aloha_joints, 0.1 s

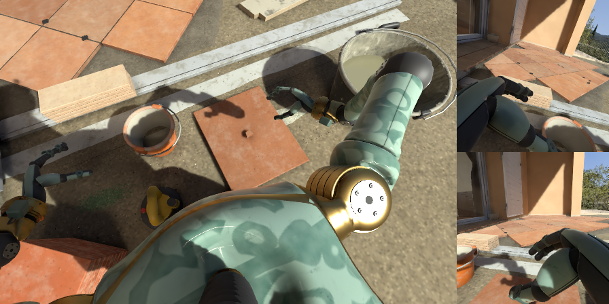R joints 108 58 -16 88 -97 75 64, 356 -306 208, 27 77 -57, 95 -11 30, 53, tips 13 8 105, 18 72 106, 3 73 105. L joints 139 40 -25 125 -69 58 68, 396 229 293, 36 -79 -49, -91 -40 -2, 81, tips 13 10 103, 18 -89 104, 3 -89 105. Torso joints 23. Camera 103 -25 738, 32 -16 -93, -44 -90 0
[2.433, 0.707, -0.430, 2.175, -1.209, 1.008, 1.182, 1.00, 0.013, 0.010, 0.103, 0.018, -0.089, 0.104, 0.003, -0.089, 0.105, 1.882, 1.016, -0.273, 1.539, -1.698, 1.316, 1.113, 0.65, 0.013, 0.008, 0.105, 0.018, 0.072, 0.106, 0.003, 0.073, 0.105, 0.023]

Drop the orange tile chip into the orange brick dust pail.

[2.433, 0.707, -0.430, 2.175, -1.209, 1.009, 1.182, 1.00, 0.013, 0.010, 0.103, 0.018, -0.089, 0.104, 0.003, -0.089, 0.105, 1.660, 0.951, -0.120, 1.442, -1.634, 1.231, 1.072, 0.50, 0.014, 0.020, 0.104, 0.018, 0.065, 0.106, 0.003, 0.068, 0.105, 0.023]
